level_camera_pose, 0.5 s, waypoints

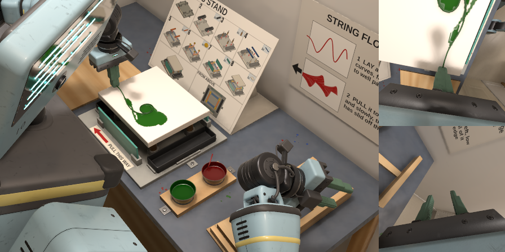R 314 839 656, 86 50 13, 49 -87 8, 42. L -217 875 1091, -1 100 0, -80 0 -61, 0. Base. Camera 995, 0 69 72, 100 1 0
R578710414586550513549413508042 L446719523499600500420500439000 B500500500

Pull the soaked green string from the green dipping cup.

L442719528
